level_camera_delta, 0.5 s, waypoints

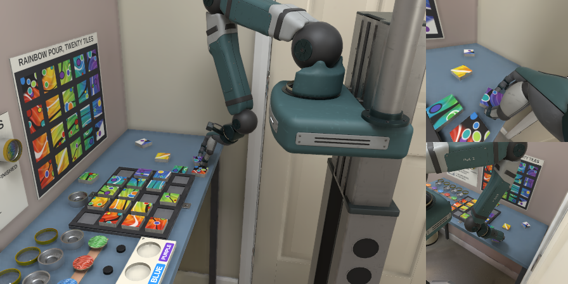R -27 575 1130, -48 87 -8, -16 0 99, 25, tips 15 19 124, 15 74 125, 6 45 63. Base. Camera 593, 1 41 91, 100 -2 0

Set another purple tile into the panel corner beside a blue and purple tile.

R500500500500500500505t500496500i500505500m500500500 B500500500
